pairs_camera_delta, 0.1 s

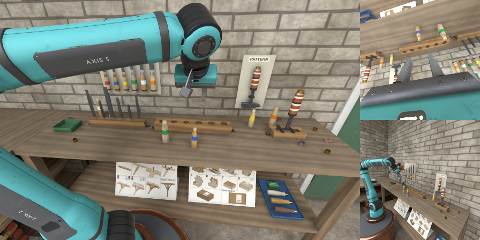R 50 -77 528, 7 45 89, -99 -5 10, 42. Camera 507, -1 -87 -49

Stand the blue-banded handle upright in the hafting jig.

position x=+6 y=+24 z=+61 rotation rx=-11.0 ry=-0.4 rz=+1.1
